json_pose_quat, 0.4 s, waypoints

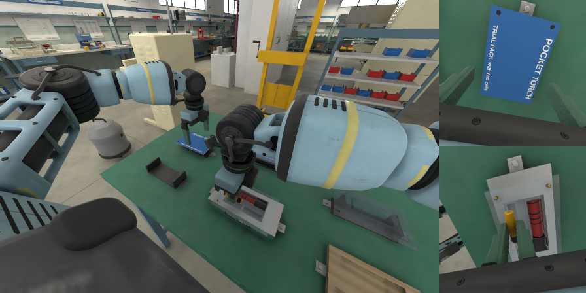R 411 130 921, 0 0 -100, 100 1 0, 13. L 583 390 921, -1 1 -100, 100 1 -1, 110. Base. Camera 204 46 1269, 66 41 -63, 53 -85 0
{"right": {"position": [0.411, 0.130, 0.921], "rotation": [0.001, -0.705, -0.709, 0.003], "gripper": 0.013}, "left": {"position": [0.583, 0.390, 0.921], "rotation": [0.004, -0.703, -0.711, 0.000], "gripper": 0.110}, "base": [0.000, 0.000, 0.000]}

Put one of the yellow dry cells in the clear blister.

{"right": {"position": [0.413, 0.131, 0.916], "rotation": [0.001, -0.705, -0.709, -0.001], "gripper": 0.010}}
